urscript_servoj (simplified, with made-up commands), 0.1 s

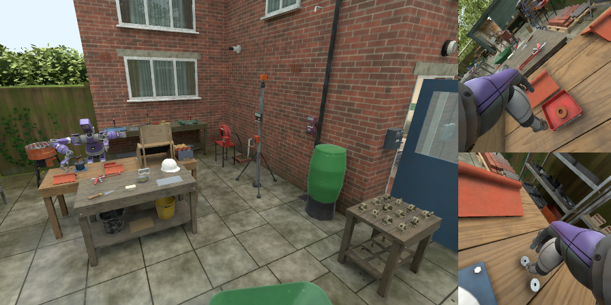R joints 137 52 -124 109 55 -80 117, 545 -300 822, 0 -1 -100, 62 -78 0, 32, tips 15 23 124, 24 70 125, 6 70 125, -10 40 66. L joints 138 66 -87 127 69 -85 60, 494 231 1004, 3 9 -100, -100 -1 -3, 49, tips 15 -3 124, 15 -90 125, 6 -44 74, -10 -40 66. Torso joints 334. Base. Camera 4045 544 2097, -85 40 -34, 42 91 1
right: servoj([2.3865, 0.9039, -2.1606, 1.9021, 0.9594, -1.4004, 2.0397])
right: rq_move(169)
right: set_thumb([0.015, 0.023, 0.124])
right: set_index([0.024, 0.070, 0.125])
right: set_middle([0.006, 0.070, 0.125])
right: set_ring([-0.010, 0.040, 0.066])
left: servoj([2.4063, 1.1523, -1.5147, 2.2211, 1.2043, -1.4869, 1.0446])
left: rq_move(124)
left: set_thumb([0.015, -0.003, 0.124])
left: set_index([0.015, -0.090, 0.125])
left: set_middle([0.006, -0.044, 0.074])
left: set_ring([-0.010, -0.040, 0.066])
set_torso([0.334])
set_base([0.000, 0.000, 0.0000])

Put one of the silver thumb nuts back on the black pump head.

right: servoj([2.3512, 0.8946, -2.1631, 1.8837, 0.9347, -1.3817, 2.0557])
right: rq_move(167)
right: set_thumb([0.015, 0.022, 0.124])
right: set_index([0.024, 0.071, 0.125])
right: set_ring([-0.010, 0.040, 0.067])
left: set_index([0.015, -0.091, 0.125])
